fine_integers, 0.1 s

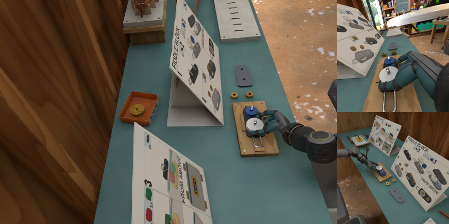R 490 111 40, 75 -30 -59, -37 -93 -1, 36, tips 12 5 104, 13 69 105, 5 38 52. Base. Camera 677 622 724, 10 -65 -76, -99 -2 -12
49011,11125,4036,26092,-5097,13369,3573,1215,532,10422,1257,6930,10514,513,3800,5222,0,0,0

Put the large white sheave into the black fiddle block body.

49011,11128,4036,26092,-5097,13369,4550,1213,-10,10420,1257,7785,10513,513,3700,5720,-17,-15,1
